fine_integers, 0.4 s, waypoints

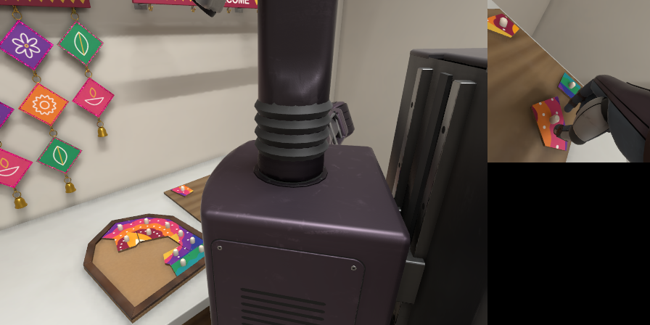R 49 -784 809, -2 -4 -100, -58 -82 4, 12, tips 13 22 104, 13 57 105, 5 37 62, -8 34 55, -18 33 50. Base. Camera 29 247 1255, 23 -88 -40, -97 -24 -3
4947,-78447,80855,29558,-9376,-177,1231,1284,2204,10447,1281,5715,10520,532,3676,6169,-835,3388,5516,-1795,3289,4987,0,0,0

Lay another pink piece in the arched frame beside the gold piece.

4996,-79005,78958,29529,-9359,-163,1139,1268,2157,10447,1189,5690,10522,585,3666,6183,-831,3384,5609,-1784,3291,5064,-7,-9,0
